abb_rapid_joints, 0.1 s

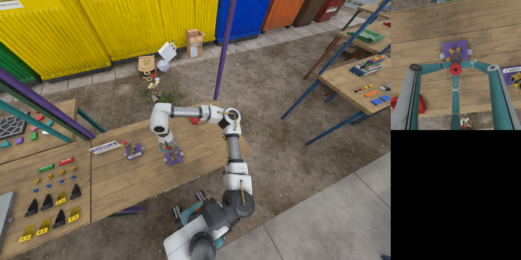R joints 105 34 -82 100 -80 101 -158, 486 -61 175, 0 0 -100, 71 70 0, 24, tips 0 -17 199, 15 9 199, -17 9 199. Torso joints 284. Camera 117 -40 953, 45 -25 -86, -49 -87 0
MoveAbsJ [104.9,34.1,-82.3,99.7,-80.0,101.4,-157.6], vmax, fine, tool0;
g_MoveTo 23.5;
Set_thumb [0.0,-17.3,198.8];
Set_index [15.2,8.9,198.9];
Set_middle [-17.2,9.2,198.8];
Set_torso [283.7];

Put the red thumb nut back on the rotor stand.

MoveAbsJ [104.5,34.2,-82.5,100.0,-80.4,101.0,-157.6], vmax, fine, tool0;
g_MoveTo 8.2;
Set_thumb [0.0,-9.6,196.4];
Set_index [4.2,3.0,194.9];
Set_middle [-4.8,1.7,194.1];
